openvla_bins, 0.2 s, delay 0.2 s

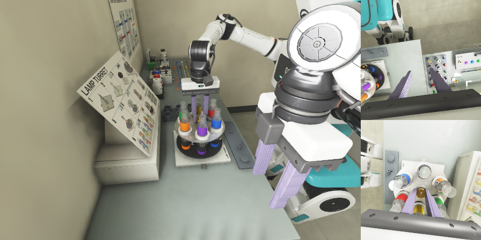R 77 -7 690, 5 81 59, -100 7 0, 28. L 169 124 331, 5 82 58, 8 57 -82, 60. Base. Camera 547, -5 -81 -58

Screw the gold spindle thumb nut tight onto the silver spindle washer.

128 128 128 134 197 178 0 128 128 128 128 128 128 120 128 128 128
